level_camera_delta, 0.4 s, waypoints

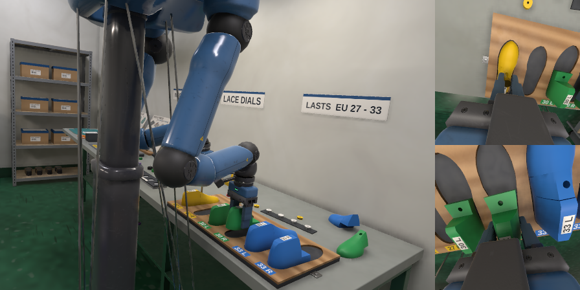R 105 376 898, 0 100 0, 55 0 -83, 51. L -28 318 1154, 12 99 8, 59 -1 -81, 16. Base. Camera 436, 1 15 99, 100 -9 0

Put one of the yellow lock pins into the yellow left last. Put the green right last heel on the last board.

R502514499500499500490 L500512500501499502484
